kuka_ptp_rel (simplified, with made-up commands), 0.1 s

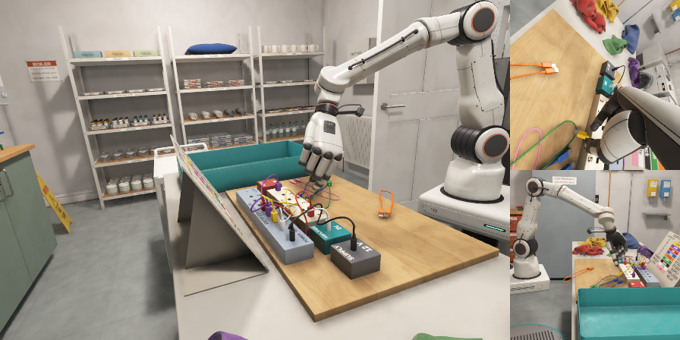R joints 33 8 107 -134 -60 86, 552 -240 110, 12 -37 -92, 57 78 -24, 6, tips 21 47 177, 22 86 178, 9 62 105, -14 57 93, -30 55 85. Torso joints 390. Base. Camera 1134 312 388, -53 -80 -29, -82 57 -6

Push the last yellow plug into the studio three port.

PTP_REL {A1 0.08, A2 0.30, A3 0.34, A4 0.07, A5 0.64, A6 -0.66}
GRIP(6.3)
